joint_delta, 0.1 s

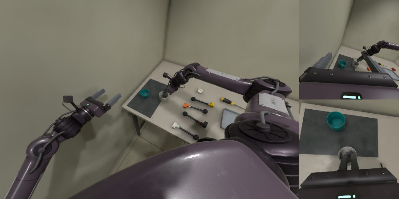R joints 53 69 -66 93 -52 -8 -121, 557 -346 89, 42 20 -89, 68 -71 16, 10. L joints 4 40 -19 126 -27 -6 -120, 494 22 292, 59 -80 -7, -77 -59 25, 110. Torso joints 762. Camera 121 -30 662, 56 -24 -79, -39 -92 0

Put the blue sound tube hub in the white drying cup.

R519556524544458530516500 L500500500500500500500500
